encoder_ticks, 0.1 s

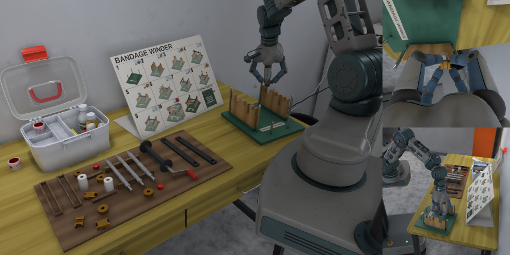R joints 93 -57 31 99 17 39 26, 368 -493 146, 0 -28 -96, 28 -92 27, 28, tips 0 -24 157, 24 0 157, 0 23 157, -24 0 157. Torso joints 582. Base. Camera 32 637 624, 44 -73 -52, -86 -52 0
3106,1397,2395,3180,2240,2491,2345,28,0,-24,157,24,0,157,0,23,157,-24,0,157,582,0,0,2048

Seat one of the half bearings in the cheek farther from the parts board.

3105,1399,2400,3177,2239,2488,2345,13,0,-20,156,19,-1,155,0,19,155,-18,-1,154,582,0,0,2048
